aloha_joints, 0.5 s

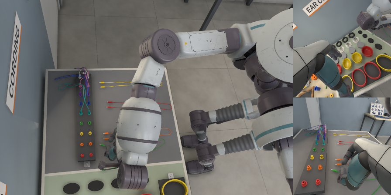R joints 137 -9 -113 76 -85 115 19, 726 132 30, 36 -23 -90, -38 -92 8, 2, tips 24 42 133, 27 74 135, 9 55 92. L joints 5 69 76 133 89 -100 22, 435 517 253, 0 0 -100, -100 0 0, 119, tips 21 14 152, 30 -130 154, 6 -130 154. Torso joints 280. Base. Camera 805 437 1068, -22 -44 -87, -98 11 19
[0.081, 1.201, 1.335, 2.314, 1.551, -1.746, 0.388, 1.00, 0.021, 0.014, 0.152, 0.030, -0.130, 0.154, 0.006, -0.130, 0.154, 2.389, -0.151, -1.977, 1.331, -1.487, 2.009, 0.332, 0.02, 0.024, 0.042, 0.133, 0.027, 0.074, 0.135, 0.009, 0.055, 0.092, 0.280, 0.000, 0.000, 0.000]

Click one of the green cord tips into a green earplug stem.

[0.081, 1.200, 1.335, 2.314, 1.551, -1.746, 0.387, 1.00, 0.021, 0.014, 0.152, 0.030, -0.130, 0.154, 0.006, -0.130, 0.154, 2.373, -0.152, -1.994, 1.280, -1.511, 1.996, 0.291, 0.02, 0.024, 0.042, 0.133, 0.027, 0.074, 0.135, 0.009, 0.054, 0.093, 0.280, 0.000, 0.000, 0.000]
